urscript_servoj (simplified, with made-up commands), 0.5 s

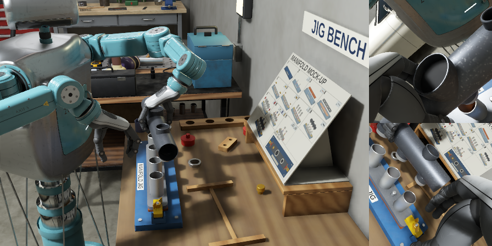R joints 101 81 -79 130 93 -63 9, 409 -265 215, 1 0 -100, 75 66 1, 51, tips 15 13 124, 21 80 125, 4 79 125. L joints 106 4 -99 63 139 -90 -95, 439 -23 184, 0 0 -100, 88 47 0, 46, tips 15 -18 124, 21 -78 125, 4 -79 125. Torso joints 307. Base. Camera 809 -1063 713, -24 87 -43, 97 26 -1
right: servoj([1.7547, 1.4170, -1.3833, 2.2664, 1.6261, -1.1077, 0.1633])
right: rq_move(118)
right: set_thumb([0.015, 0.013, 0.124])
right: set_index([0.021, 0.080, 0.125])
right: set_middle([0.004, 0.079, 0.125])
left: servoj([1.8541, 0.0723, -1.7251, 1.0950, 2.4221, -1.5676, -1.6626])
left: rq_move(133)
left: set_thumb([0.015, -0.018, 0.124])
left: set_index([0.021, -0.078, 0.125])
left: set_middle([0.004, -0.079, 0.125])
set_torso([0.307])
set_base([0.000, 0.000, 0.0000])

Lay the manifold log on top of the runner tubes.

right: servoj([1.7544, 1.4203, -1.3830, 2.2693, 1.6269, -1.1057, 0.1628])
left: servoj([1.7566, -0.0499, -1.6537, 0.9623, 2.3082, -1.6566, -1.7487])
left: rq_move(173)
left: set_thumb([0.018, -0.053, 0.113])
left: set_index([0.020, -0.054, 0.120])
left: set_middle([0.004, -0.065, 0.122])
